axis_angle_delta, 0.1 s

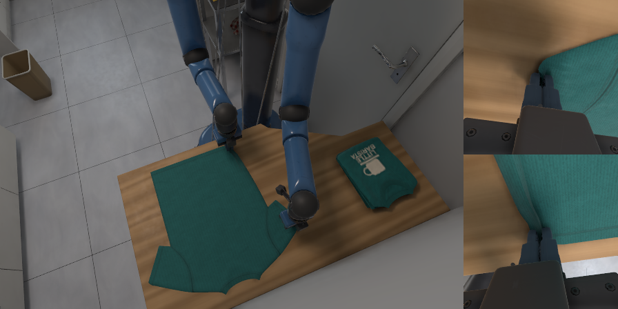R 313 89 15, 0 0 -100, 79 -61 0, 6. L 461 429 15, 0 0 -100, 79 -61 0, 5. Base. Camera 722 388 987, -35 -25 -90, -51 86 -4

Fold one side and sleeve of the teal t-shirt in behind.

right position: 0.1 -0.1 -0.1; rotation: -0.97 0.14 -0.21 0.1; gripper: 0.7
left position: 0.0 -0.1 0.4; rotation: 0.68 -0.45 -0.58 0.9; gripper: 0.5
base: 0.0 0.0 0.0
